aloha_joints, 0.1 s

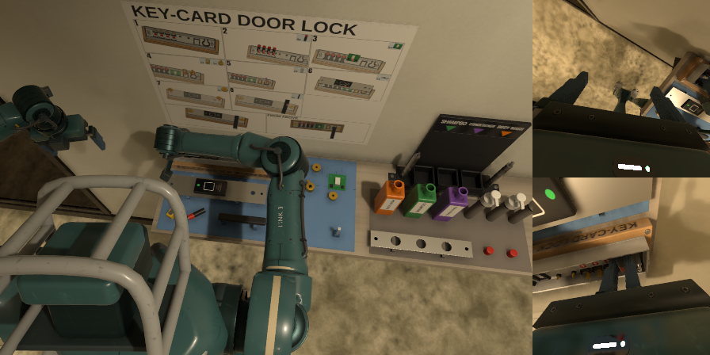R joints 94 -1 -109 80 -109 69 88, 518 73 47, 41 1 -91, -1 100 0, 13. L joints 111 68 -105 112 -85 89 -122, 427 324 161, 9 2 -100, 25 -97 0, 110. Torso joints 369. Base. Camera -27 -214 1034, 44 5 -90, 12 -99 0
[1.940, 1.190, -1.825, 1.955, -1.487, 1.552, -2.134, 1.00, 1.634, -0.014, -1.895, 1.399, -1.897, 1.208, 1.529, 0.12, 0.369, 0.000, 0.000, 0.000]

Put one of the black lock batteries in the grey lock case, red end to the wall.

[1.942, 1.191, -1.823, 1.957, -1.486, 1.555, -2.133, 1.00, 1.641, -0.012, -1.888, 1.402, -1.886, 1.217, 1.523, 0.06, 0.369, 0.000, 0.000, 0.000]
